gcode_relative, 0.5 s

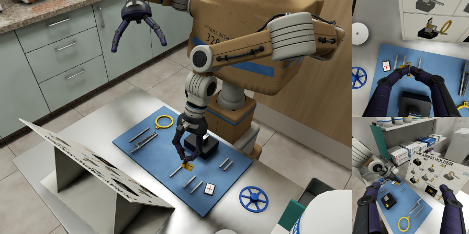R 412 -115 382, 57 66 -49, 72 -69 -10, 126, tips 0 -74 146, 0 74 147. L 474 127 118, 34 8 -94, 23 -97 0, 0, tips 0 5 145, 0 -7 146. Base. Camera 864 452 768, -53 -49 -69, -68 74 0

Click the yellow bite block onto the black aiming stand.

T2 G91 G1 X-10.7 Y-1.9 Z3.1 A-3.8 B3.4 C13.2 S0.0
